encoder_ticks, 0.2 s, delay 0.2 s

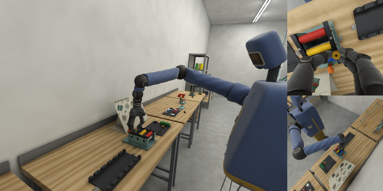R joints 105 7 -102 91 -80 15 98, 743 140 983, 0 0 -100, 25 97 0, 14, tips 0 -19 176, 15 17 178, -15 19 178. Torso joints 655. Base. Camera 124 909 1455, 58 -79 -21, -80 -60 5
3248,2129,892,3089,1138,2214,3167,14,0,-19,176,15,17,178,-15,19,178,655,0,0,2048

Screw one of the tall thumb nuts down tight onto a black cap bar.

3241,2131,902,3092,1131,2207,3649,0,0,4,166,15,1,171,-15,-1,170,656,0,0,2048
